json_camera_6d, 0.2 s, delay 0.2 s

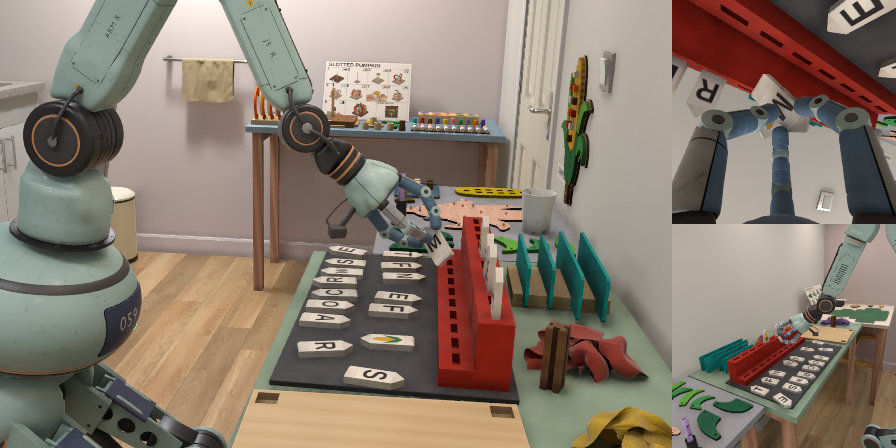R 139 14 1185, 75 63 20, 3 -33 94, 21, tips 0 -14 144, 19 8 147, -19 6 146. Base. Camera 1204, 2 -96 -27
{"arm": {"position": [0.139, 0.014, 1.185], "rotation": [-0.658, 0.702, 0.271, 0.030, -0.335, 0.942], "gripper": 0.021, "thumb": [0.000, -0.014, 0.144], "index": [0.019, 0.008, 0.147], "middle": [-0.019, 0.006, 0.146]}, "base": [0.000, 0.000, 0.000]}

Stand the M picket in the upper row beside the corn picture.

{"arm": {"position": [0.173, -0.016, 1.209], "rotation": [-0.399, 0.367, 0.840, 0.411, -0.748, 0.522], "gripper": 0.006, "thumb": [0.000, -0.014, 0.144], "index": [0.010, 0.006, 0.143], "middle": [-0.010, 0.005, 0.143]}, "base": [0.000, 0.000, 0.000]}
